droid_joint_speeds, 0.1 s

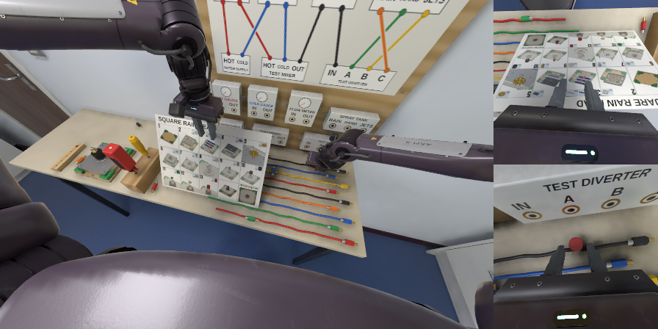R joints 95 39 -125 93 -42 -26 -32, 605 -224 43, 52 -8 -85, -15 -99 0, 38. L joints 134 37 -123 105 -77 31 140, 475 190 280, 0 0 -100, 20 98 0, 30. Torso joints 783. Base. Camera 129 12 634, 58 9 -81, 16 -99 0

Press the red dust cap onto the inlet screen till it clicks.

[-0.09, -0.07, -0.01, -0.16, 0.09, 0.03, -0.06, 0.66, 0.00, 0.00, 0.00, 0.01, 0.00, 0.00, 0.00, 0.72, 0.000, 0.000, 0.000, 0.00]
